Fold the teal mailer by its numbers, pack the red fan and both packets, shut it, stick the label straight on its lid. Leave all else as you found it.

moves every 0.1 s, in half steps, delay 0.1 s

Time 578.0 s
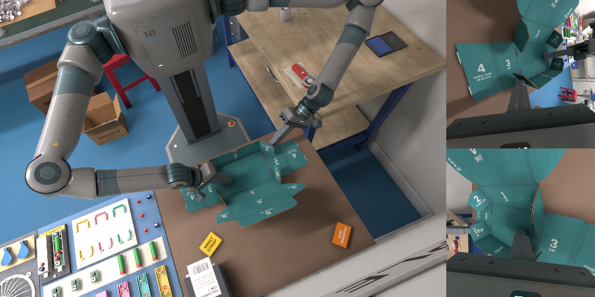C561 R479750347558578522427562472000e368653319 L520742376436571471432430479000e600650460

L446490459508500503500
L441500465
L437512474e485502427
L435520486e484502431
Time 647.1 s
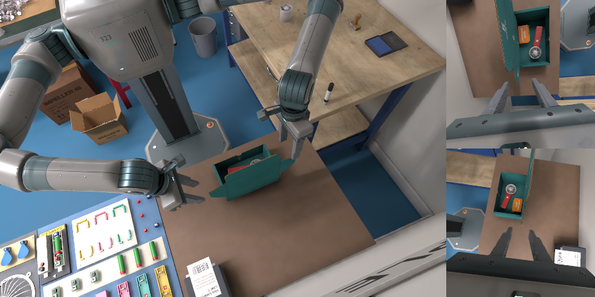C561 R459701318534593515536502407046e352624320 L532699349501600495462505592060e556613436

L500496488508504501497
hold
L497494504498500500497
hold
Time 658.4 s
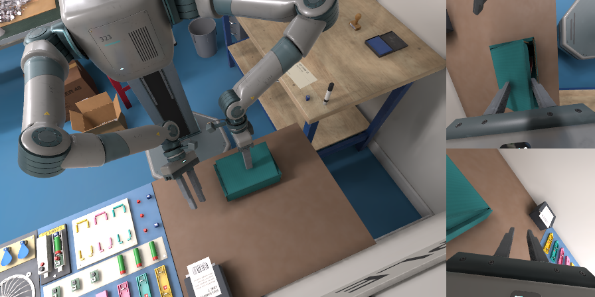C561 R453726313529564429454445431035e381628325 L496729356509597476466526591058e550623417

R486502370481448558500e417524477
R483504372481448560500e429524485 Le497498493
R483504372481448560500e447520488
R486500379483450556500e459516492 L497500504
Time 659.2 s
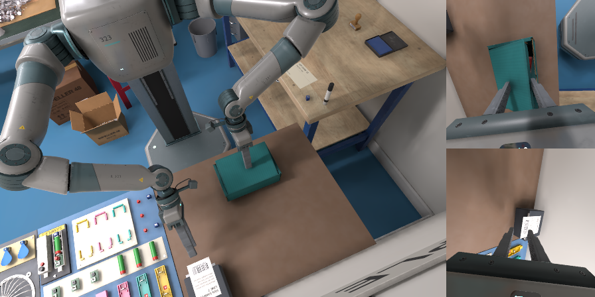C561 R450727278526569432524427436041e362633320 L495729357509596475467526590057e550624417

hold
hold
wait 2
R510514471 L500502510521500505511e501514496
R521528443 L500504516541502512515e496516487
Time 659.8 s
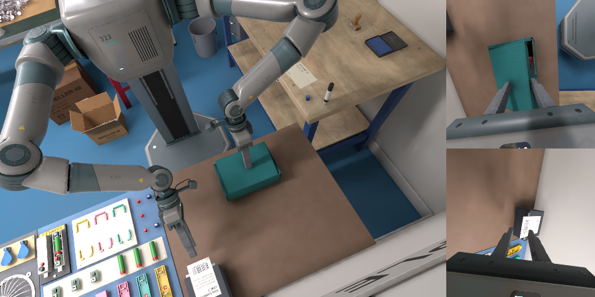C561 R450727278526568432525427436041e361633320 L495729357509596475467526591057e550624417

R527526429 L499510520548500517500e489516478
R524510435500500500496 L496514516542500517500
R517490458 L494518513532500513500
R508476477500498500497 L494518511523500510503
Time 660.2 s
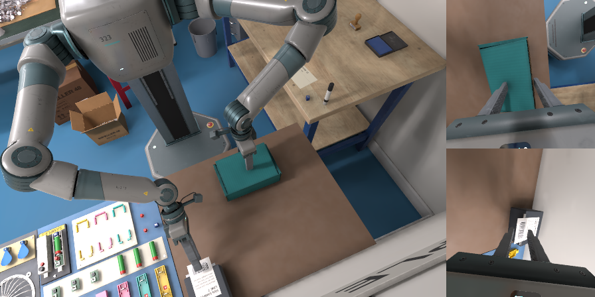C561 R454731268526569432525427436037e365637320 L495731359501600497466503594072e549626415

R505470483 L495518509517500507500
R508472477498500498496 L497518508512500504500
R503490490
R498496502498500498496
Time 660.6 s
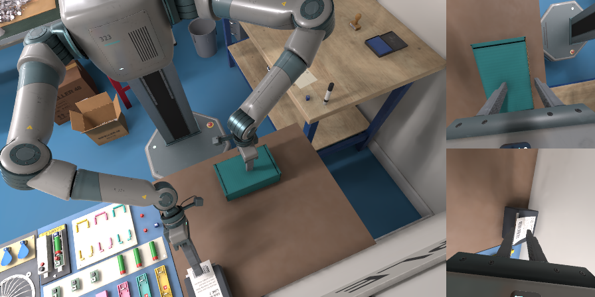C561 R455727265526569432525428436031e366635320 L495734360497600506466493594076e548628412

R495500507
R495502507498500500496
R495500505500500500500
R497500504500500500496
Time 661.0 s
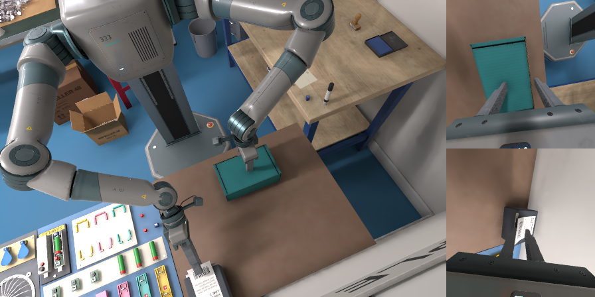C561 R455728265527568432525427436023e365636320 L495734360497600506466493594076e548628412

R498498502
R498498502500500500496
hold
R498498502500500500496
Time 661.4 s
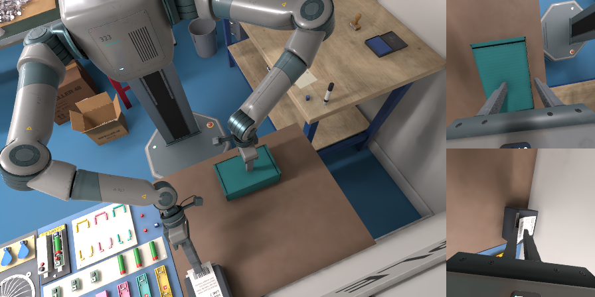C561 R455728265527568432525427436015e365636320 L495734360498600506466493594076e548628412

hold
R500498502500500500497
hold
R500498502500500500497
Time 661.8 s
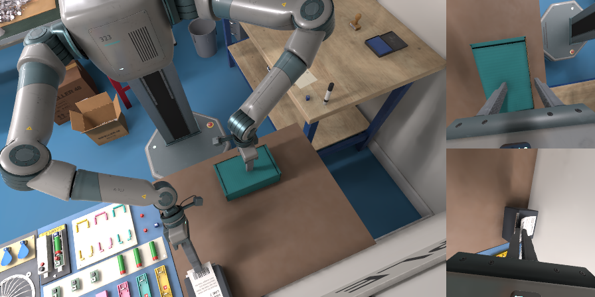C561 R455728265527568432525427436006e365636320 L495734360498600506466493594076e548628412

R498498502
hold
hold
R498496500 L500498502502500500496
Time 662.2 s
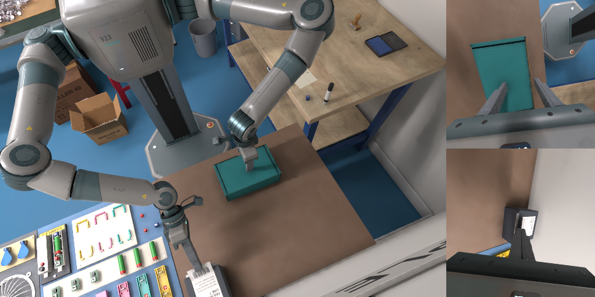C561 R455728265527568432525427436000e365636320 L495734360498600506466494594076e548628412

R498486500 L510476498490500497500
R500472498 L526450490479500493500
R500448498 L551434484479500493496
R500424502500500500500e497446504 L573432485
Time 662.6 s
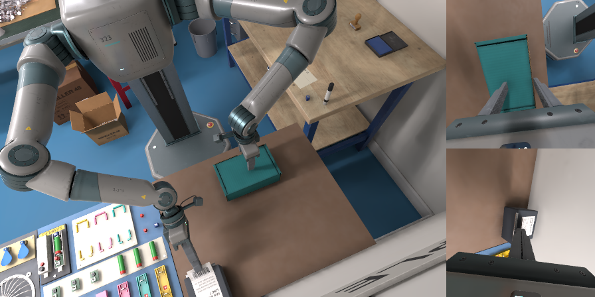C561 R455726265526569432525427436000e365635320 L497730359500600500466500594068e549627414

R497410522508498503500 L591440486500500498496e521472550
R497402544515496506500 L595450488506500501500e516480541
R502414577517490509500 L570464493508500501496
R510434607517482509500
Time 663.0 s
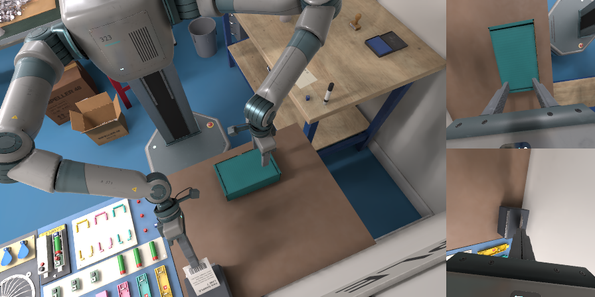C561 R455712268526572436527431433000e364624321 L511721356500600498466502594060e553622423

R520458631515476508500 L512490500502500500496
R525474641513472508500e510458512
R530484648511472508500e522464514 L500498500500500500496
R531488653511470508500e528466514
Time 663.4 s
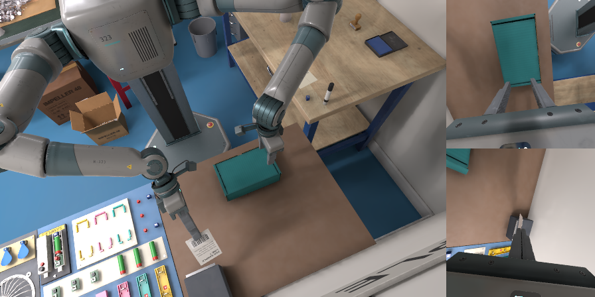C561 R459705288530578445539437432000e362613323 L514719356500600500466500594052e554621425

R533490655511470508500 L498500502500500500496
R531490654513470508500
R531490654511470508500 L496498501498500498496
R531488653511468508500e546476519
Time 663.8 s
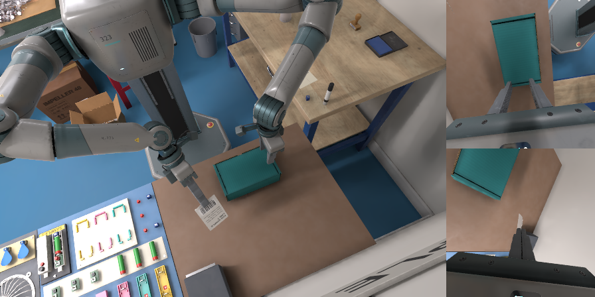C561 R464704313535582455552443436000e367608325 L515719356499600500466500594044e554621425

R533490643511464508500e547478521 L498496502500500500496
R535492629509458507500
R539496601507446505500 L498498502500498500496
R541500573506432503500
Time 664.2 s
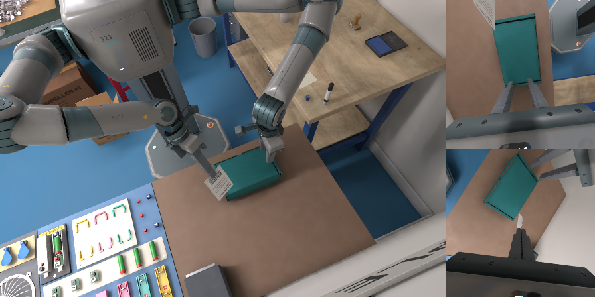C561 R470702335539586467567449446000e374604328 L515719356500600500466500594036e554621425

R545504547504420503500 L496498499500500498496
R546506531502414500500e498498500
R545506521500416498500e502500500 L498498500500500500500
R544504517501422494500e503518494
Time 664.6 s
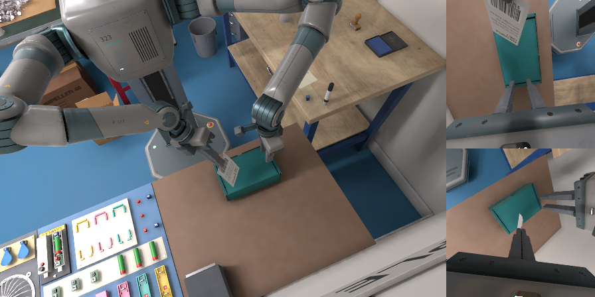C561 R477703343547587487584451478000e375604329 L514719356500600500466500594032e554621425

R544508519500428486500e493552481
R548514519504434472500
R552522520507442457500
R552526520510454445500
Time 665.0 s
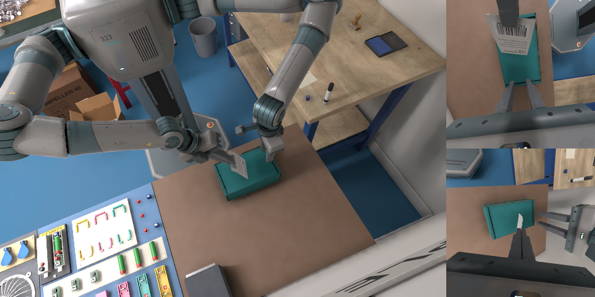C561 R486705346555583509582444511000e374609327 L515719356500600500466500594032e554621425

R548528519513464439500
R534520513510476451500
hold
hold
